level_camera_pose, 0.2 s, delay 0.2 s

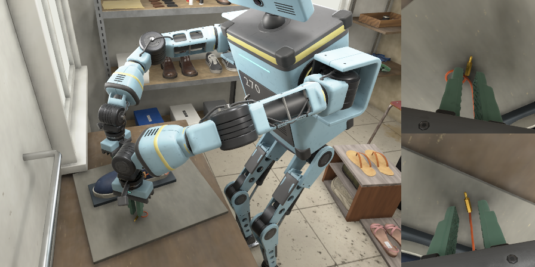R -287 751 905, 0 100 0, 45 0 89, 26. L -183 744 665, 1 100 1, -95 1 32, 15. Base. Camera 784, 1 56 83, 100 -2 0
R428688476500600500545500589026 L454686416501600501405501532015 B500500500

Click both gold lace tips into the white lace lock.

L453687414501600501405501531015
